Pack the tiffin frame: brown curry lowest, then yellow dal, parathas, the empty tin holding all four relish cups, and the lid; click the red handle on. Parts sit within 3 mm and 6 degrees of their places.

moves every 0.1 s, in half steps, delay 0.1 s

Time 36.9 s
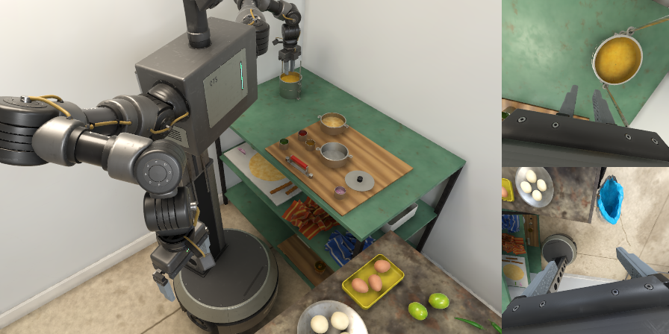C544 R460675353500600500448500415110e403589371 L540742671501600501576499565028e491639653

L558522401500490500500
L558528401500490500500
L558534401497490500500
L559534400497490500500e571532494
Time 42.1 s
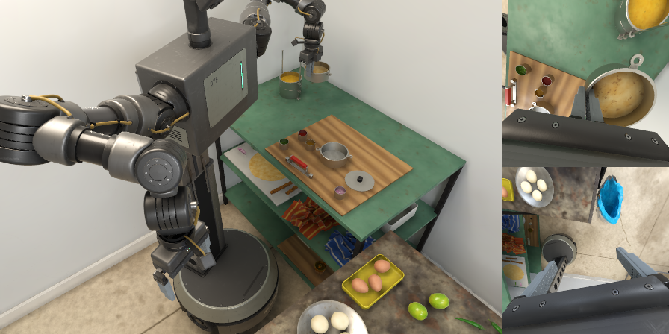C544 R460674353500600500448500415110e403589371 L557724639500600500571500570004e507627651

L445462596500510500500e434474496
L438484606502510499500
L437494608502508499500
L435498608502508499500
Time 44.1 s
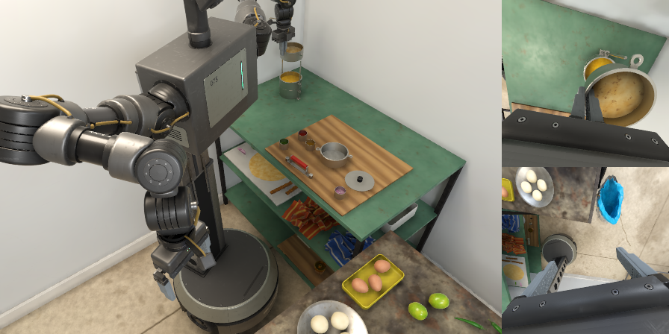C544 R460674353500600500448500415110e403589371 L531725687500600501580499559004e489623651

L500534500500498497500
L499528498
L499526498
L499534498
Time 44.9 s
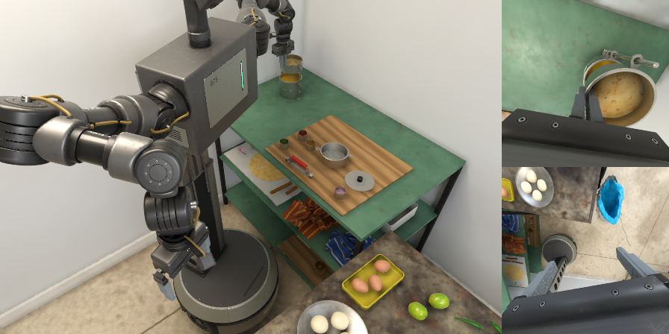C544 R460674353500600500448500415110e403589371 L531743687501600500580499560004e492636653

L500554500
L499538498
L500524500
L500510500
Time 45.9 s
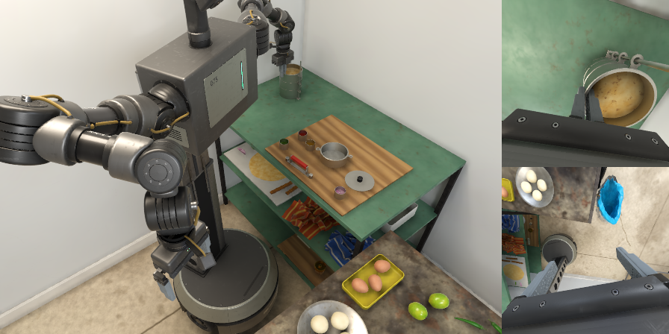C544 R460674353500600500448500415110e403589371 L531755687501600500580499560004e495646653

hold
hold
hold
L500488500
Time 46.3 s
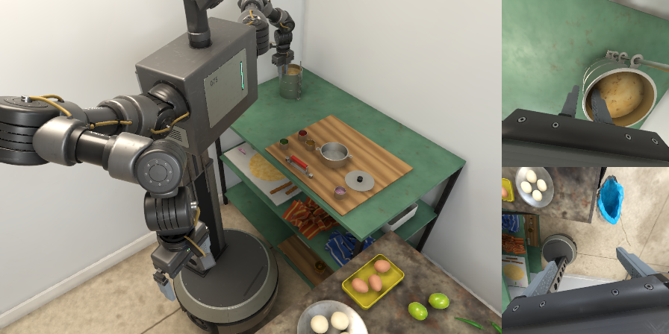C544 R460675353500600500448500415110e403589371 L531755687501600501580499560024e495646653

L500464497
L506444482500498500504
L514436454500496500500
L525448421500492500500
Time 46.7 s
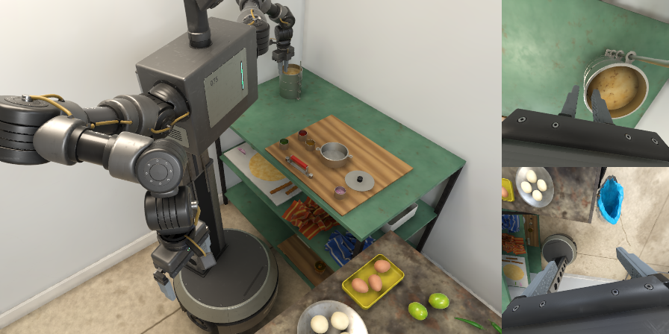C544 R460674353500600500448500415110e403589371 L532748685501600501579499561024e493641653

L532472399500488500500
L536496388498488501500e489508499
L539508385498488501500
L540514387498488501500
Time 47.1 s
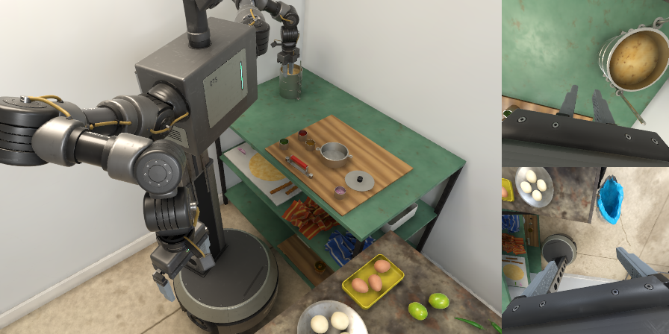C544 R460675353500600500448500415110e403589371 L537743665501600501575499566028e489637652

L539518388500488500500
L537520387500488500500
L536520385497488500500e551528501
L536520385497488500500e564532498
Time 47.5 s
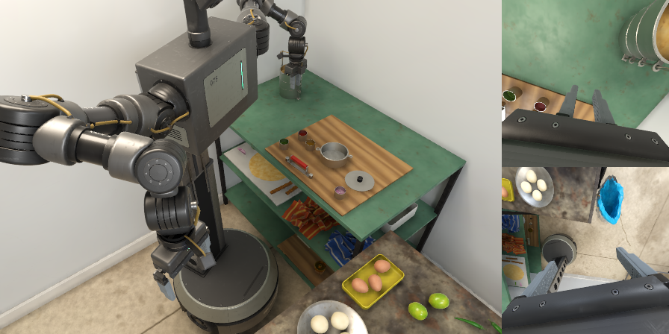C544 R460674353500600500448500415110e403589371 L544746643500600502569499572028e494641653

L537520387498488501500e574532497
L539520385500488500500
L537520387500488500500
L539518388500488500500e627504476
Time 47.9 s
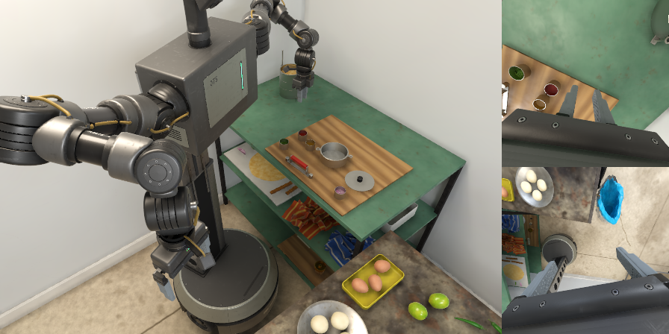C544 R460674353500600500448500415110e403589371 L551750621500600501563499578028e508647652

L539518388498486501500e652482462
L539518385497486500500e665476444
L536520385498488501500e657490429
L536522385498488501500e640512418
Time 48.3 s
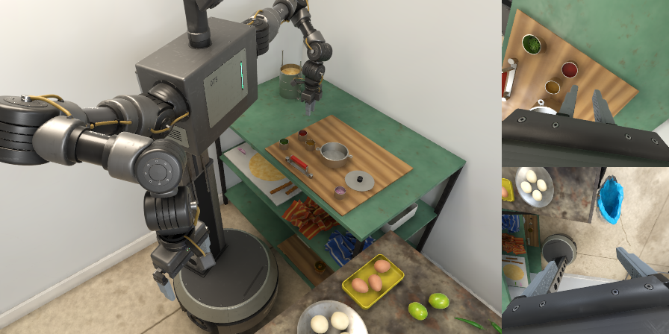C544 R460674353500600500448500415110e403589371 L558754599500600501556499583028e536645644

L537520387498488501500e619528414
L536520385499486498500e608534411
L535520384499486498500
L537518387500488500500
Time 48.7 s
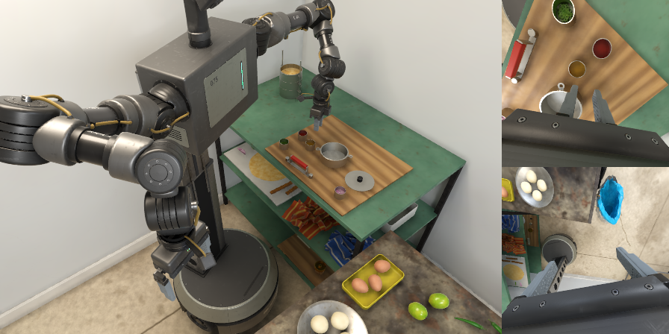C544 R460674353500600500448500415110e403589371 L564758576500600501549500587028e561649627

L537518387498488501500
L536518391500488500500
L535518396500488500500e559522397
L530516412500492500500e546518409
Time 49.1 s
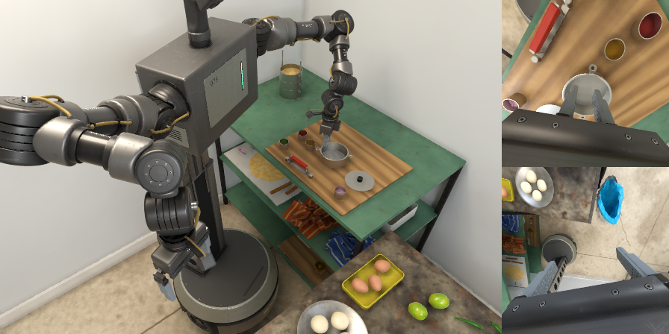C544 R460675353500600500448500415110e403589371 L571762554500600501542500591028e577655606

L521510435499494498500e529510436
L512506461499496498500
hold
hold
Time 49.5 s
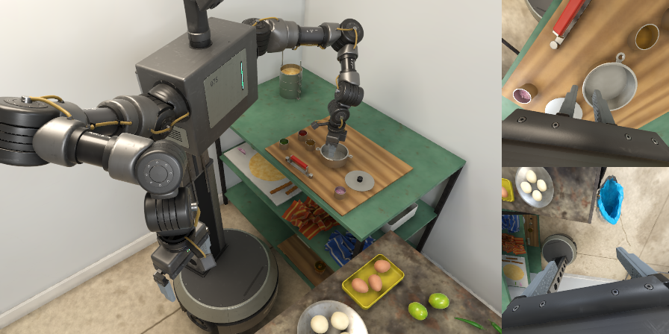C544 R460675353500600500448500415110e403589371 L574764542500600500538500593028e583658592

hold
hold
L500518500
L500536500
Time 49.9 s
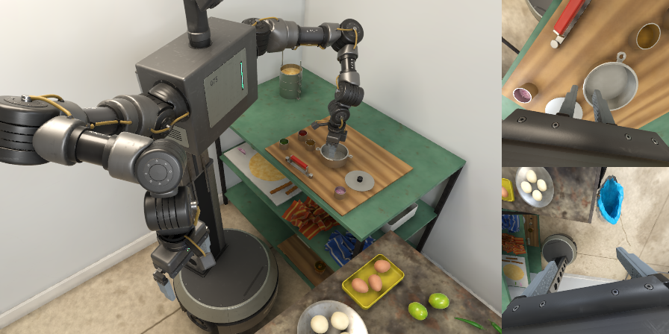C544 R460674353500600500448500415110e403589371 L575764542500600500538500593028e583658591

L500550500
L501552502
L501546502
L500534500
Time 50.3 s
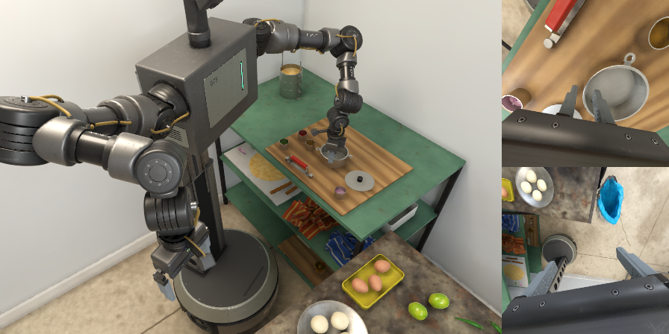C544 R460675353500600500448500415110e403589371 L575774542500600500538500593028e583663589

L500520500
hold
hold
L500498500500500500472
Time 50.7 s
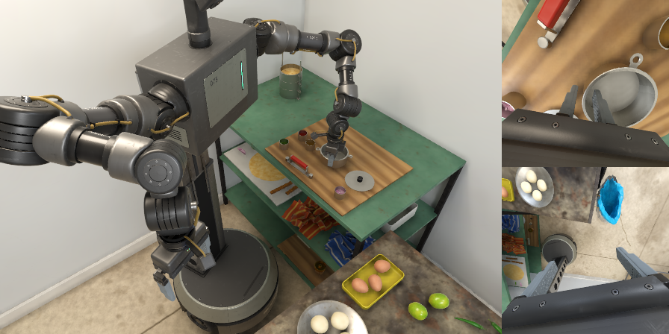C544 R460675353500600500448500415110e403589371 L575777542500600500538500593028e582666588

hold
hold
hold
hold
hold
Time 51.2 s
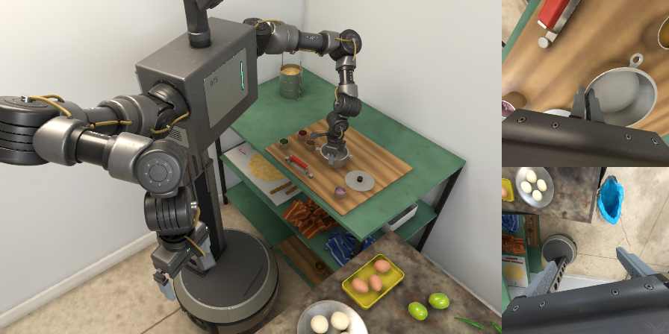C544 R460675353500600500448500415110e403589371 L575777542500600500538500593004e582666588

hold
hold
L498480501
L497458508
L491436529500502500500e497452539
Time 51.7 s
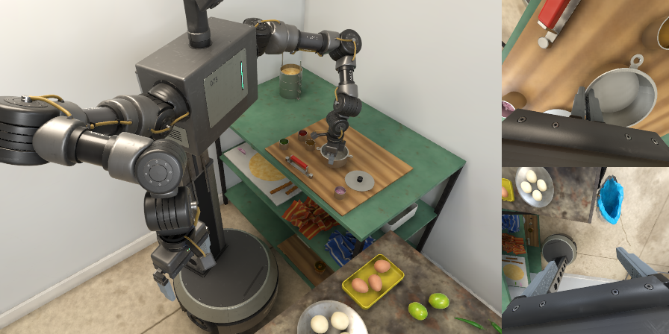C544 R460675353500600500448500415110e403589371 L575776542500600500538500593004e582666589

L483426554500506500500
L472428579500510500500
L467438594501512502500
L466446602501512502500
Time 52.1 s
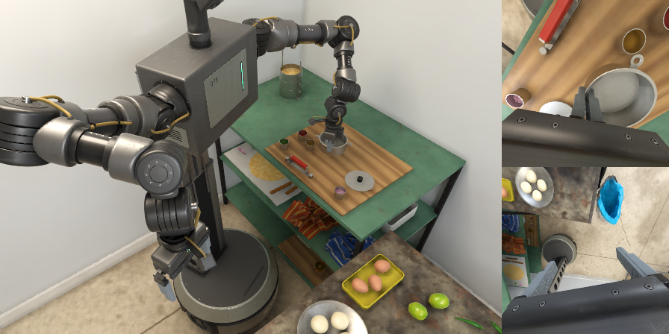C544 R460675353500600500448500415110e403589371 L572763551500600499541500591004e580656601

L466446605501512502500
L466448602500512500500
L465448604502512499500
L465448604502512499500
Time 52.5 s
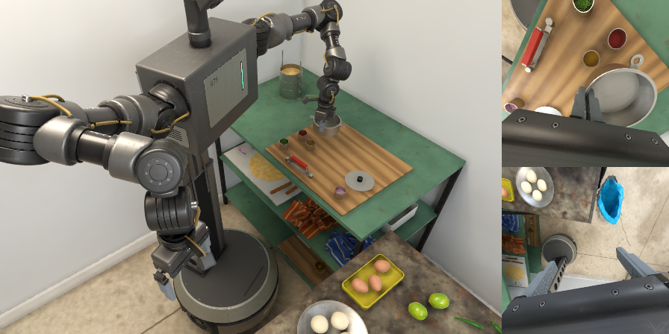C544 R460674353500600500448500415110e403589371 L566752572499600499549501587004e565648623

L465446604500512500500
L465446604501512502500
L465448604501510502500e361484566
L465448604503510500500
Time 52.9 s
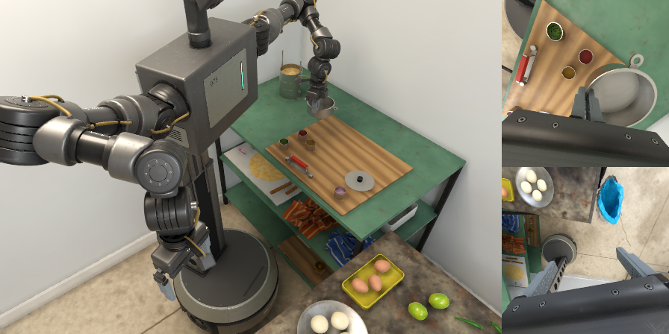C544 R460674353500600500448500415110e403589371 L560742592500600499556501583004e541643642

Re502500499 L465450604502512499500e366472540
L465448604502512499500e380450526
L466448605500512500500e394436514
L468446604500512500500
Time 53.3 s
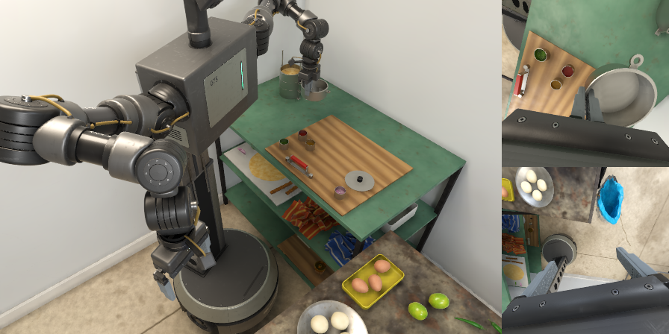C544 R460674353500600500448500415110e403589371 L553732612500600499562501579004e515637651

L466448602502512499500e414436497
L466450602503512500500e425440493
L466452605503512500500
L466464608500512500500
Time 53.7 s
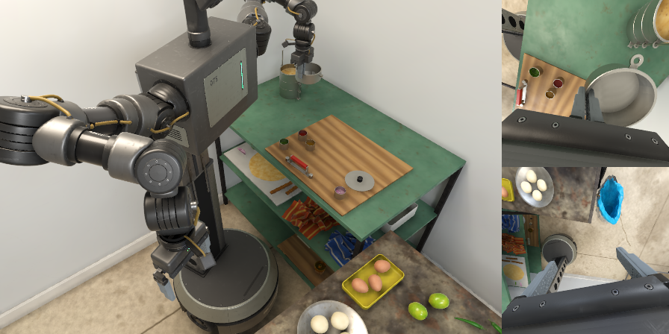C544 R460675353500600500448500415110e403589371 L547722632500600500568501573004e497625652

L464478612502510499500
L461492615502512499500
L462498616502512499500
L462500616501512502500
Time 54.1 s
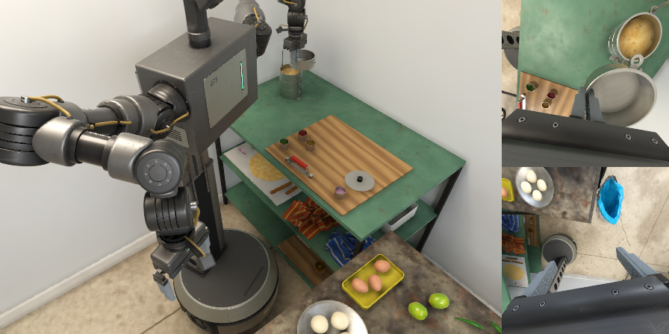C544 R460675353500600500448500415110e403589371 L541717654500600499573501568004e487619650

L463500613503512500500
L465498606503510500500
L468498593502510499500
L476498570
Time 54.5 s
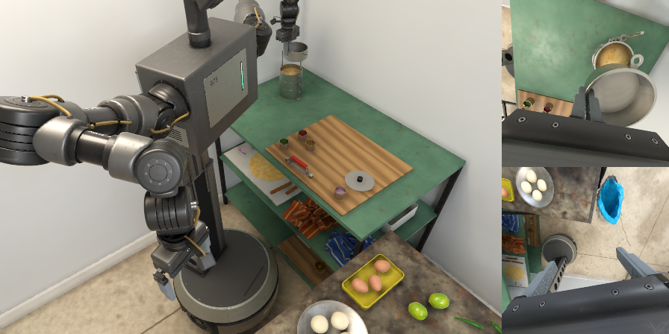C544 R460674353500600500448500415110e403589371 L534717676499600499579501562004e487618650

L485500547503506500500
L494500524
hold
L500498500
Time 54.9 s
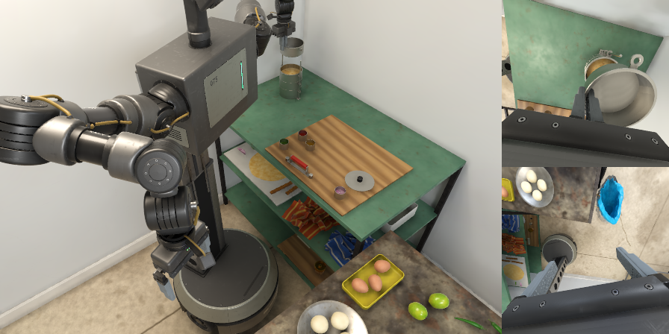C544 R460674353500600500448500415110e403589371 L531717687499600500581501559004e490618650

hold
hold
L500524500500498497500e497524505
L502548499500496497500e497540508
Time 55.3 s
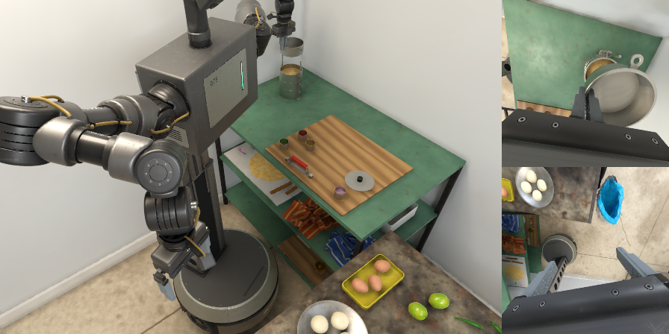C544 R460675353500600500448500415110e403589371 L531717687499600500581500559004e490618650

L502562499e501550510
L503556500e506542508
L501544502e507530505
L500534500
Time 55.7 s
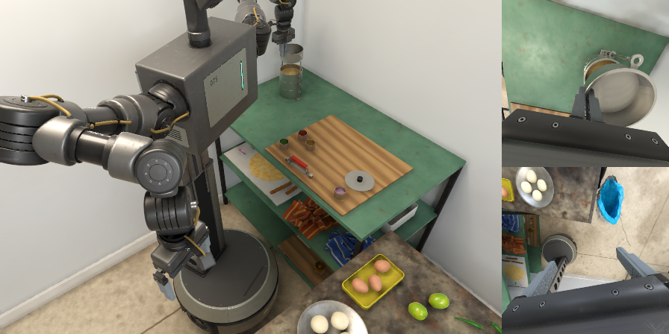C544 R460674353500600500448500415110e403589371 L531727687500600500580500560004e490626652

L499530498
L499534498
L500542500
L500546500
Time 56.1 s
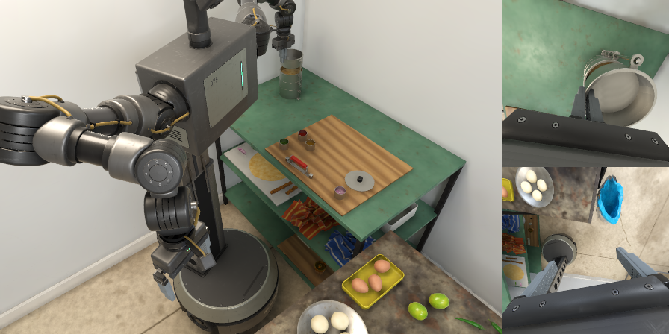C544 R460675353500600500448500415110e403589371 L531735687500600500580500560004e491631652

L500542500
L502530499
L500514500
L499504498
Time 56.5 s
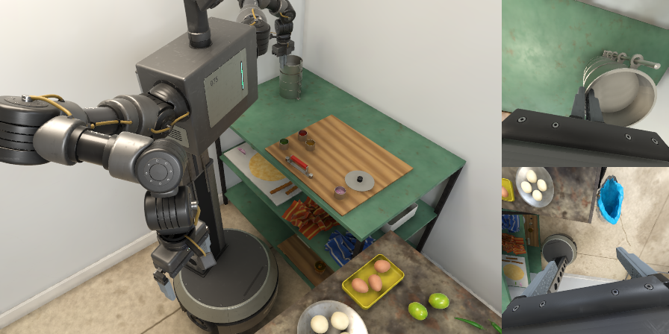C544 R460674353500600500448500415110e403589371 L531743687500600500580500560004e493637653

hold
hold
L501500502499500498500
hold
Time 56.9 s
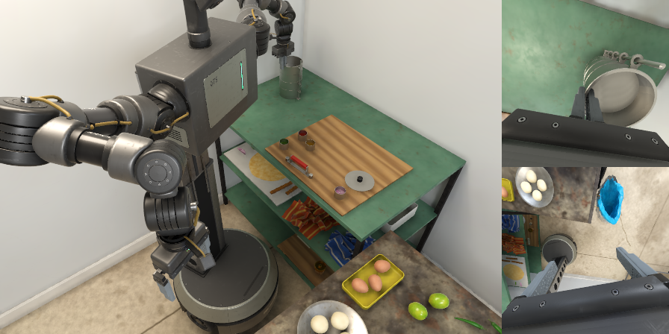C544 R460675353500600500448500415110e403589371 L531743687500600500580500560004e493637653

hold
L500500500
L500500500500500500520
hold
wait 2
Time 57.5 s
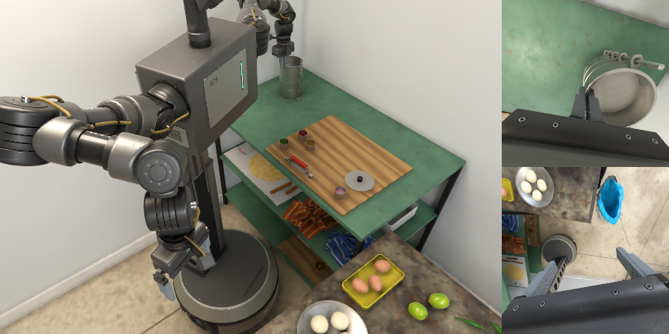C544 R460675353500600500448500415110e403589371 L531743687500600500580500560009e493637653

hold
hold
L499488498
L500466497
L504450480500498500534
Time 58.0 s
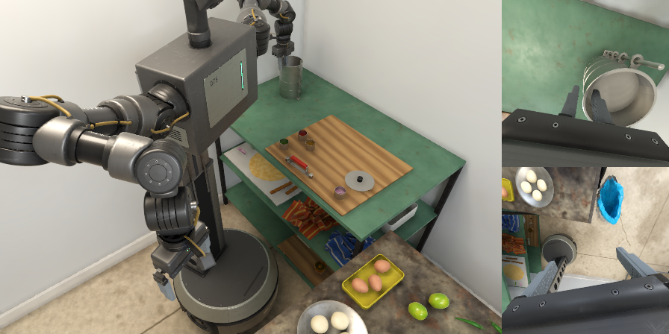C544 R460674353500600500448500415110e403589371 L531743687501600500580500560024e493637653

L511448448500496500500
L518464416500494500500
L521486395500494500500
L524510390500492500500
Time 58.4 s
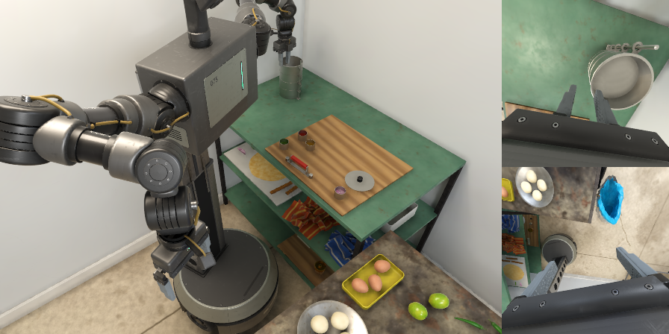C544 R460674353500600500448500415110e403589371 L533734678501600500579499562041e488630652

L526530391500492500500e494530502
L525544394497492500500
L524548396497492500500
L521550395498492501500
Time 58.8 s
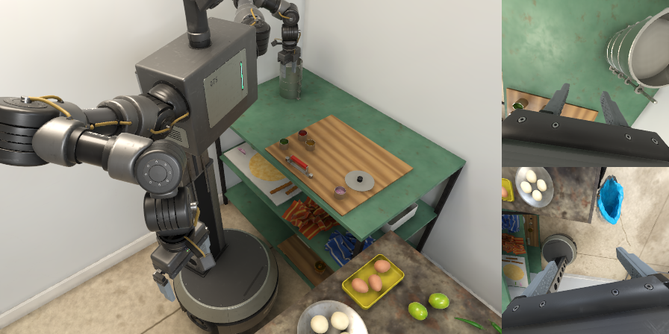C544 R460675353500600500448500415110e403589371 L537738657501600501575499566058e486634652

L523548394500492500500
L524548396500492500500
L524548396500492500500e561548501
L522548397498492501500
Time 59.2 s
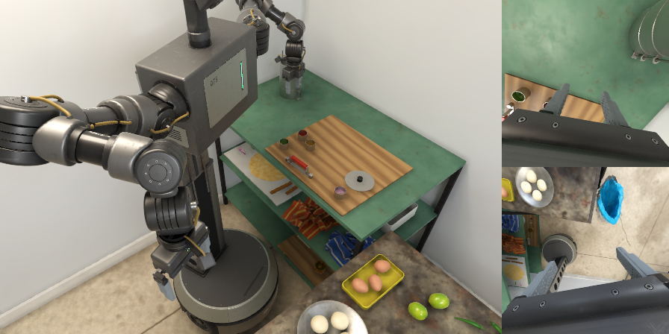C544 R460674353500600500448500415110e403589371 L541748636501600501571499570058e495641653

L524548398498492501500
L522542408498494501500
L517534425499496498500
L513526439499496498500
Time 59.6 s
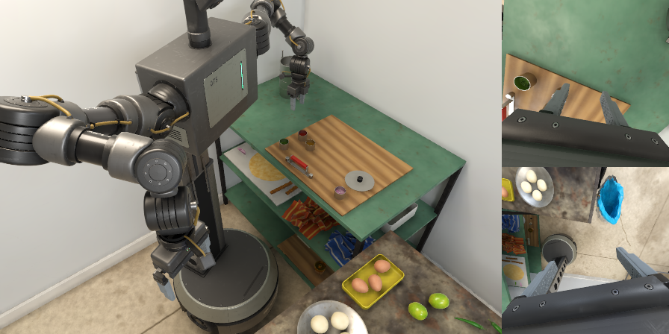C544 R460674353500600500448500415110e403589371 L545757617500600500568500574058e511649651

L513522450500496500500e602480478
L513524444500496500500e651460455
L516534429500494500500
L515536425498494501500
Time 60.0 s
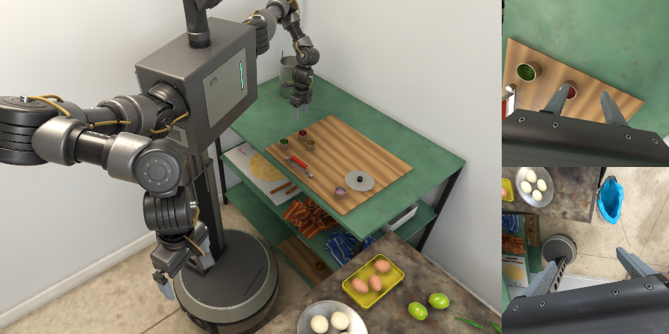C544 R459674353500600500448500415110e403589371 L547762606501600501566499575058e531647646

L513528439
L504516462498498501500e548514464
L500506484
hold
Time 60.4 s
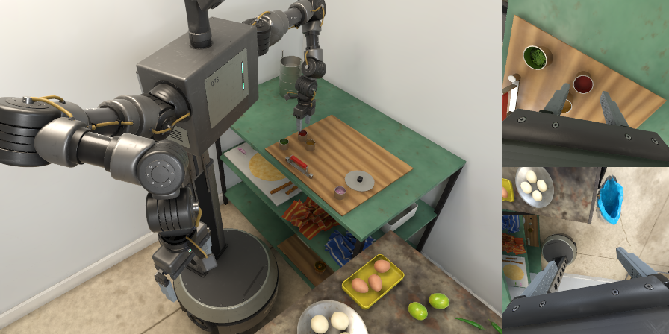C544 R460675353500600500448500415110e403589371 L550768594500600501563500577058e554648633

hold
hold
hold
L502500499
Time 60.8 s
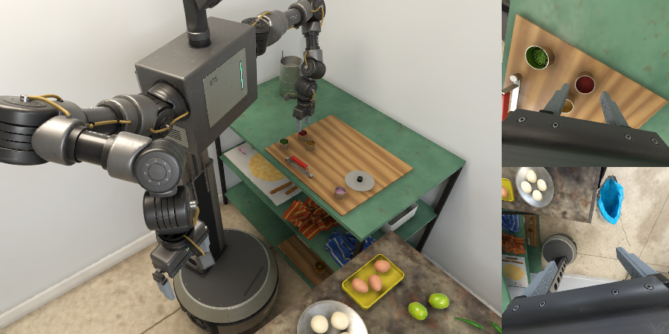C544 R460674353500600500448500415110e403589371 L549768594500600500563500578058e554649633

hold
L500500500
hold
L502500499
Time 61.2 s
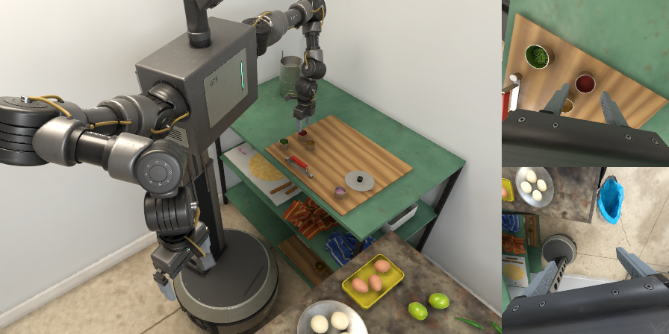C544 R460675353500600500448500415110e403589371 L549768593500600500563500578058e554649633

hold
hold
L500514500
L500532500
